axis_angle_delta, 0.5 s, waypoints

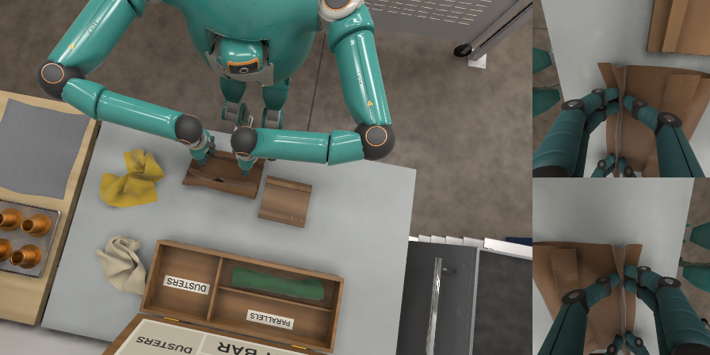R 381 -70 867, 0 0 -100, -100 1 0, 4, tips 0 -10 146, 12 11 146, -12 10 146. L 384 71 867, 1 -1 -100, 100 -1 1, 4, tips 0 11 145, 12 -11 146, -12 -9 146. Base. Camera 578 163 1804, -16 -3 -99, -20 98 0

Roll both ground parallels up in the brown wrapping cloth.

right position: 0.4 0.0 -0.3; rotation: -0.47 0.88 -0.12 0.2; gripper: 0.0; thumb: 0.0 0.8 0.0; index: 0.0 -0.7 0.0; middle: 0.0 -0.7 0.0
left position: 0.3 0.0 -0.3; rotation: 0.31 0.95 -0.01 0.2; gripper: 0.0; thumb: 0.0 -0.5 0.0; index: 0.0 0.7 0.0; middle: 0.0 0.8 0.0
base: 0.0 0.0 0.0
